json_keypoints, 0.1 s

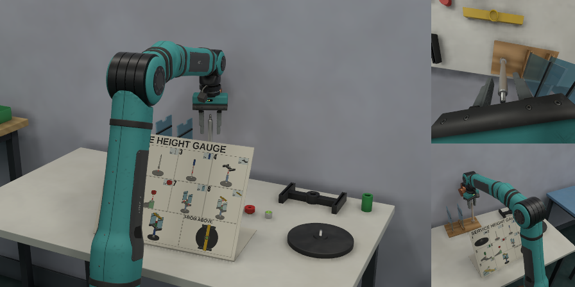R 792 65 186, 0 0 -100, -34 94 0, 42. Camera -1015 -723 840, 87 37 -34, 39 -92 0
{"arm": {"points": [791.7, 65.2, 306.2, 802.5, 36.0, 186.2, 781.3, 94.1, 186.1]}}

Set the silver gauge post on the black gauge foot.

{"arm": {"points": [791.5, 65.0, 299.9, 802.4, 35.9, 179.9, 781.3, 94.1, 179.8]}}
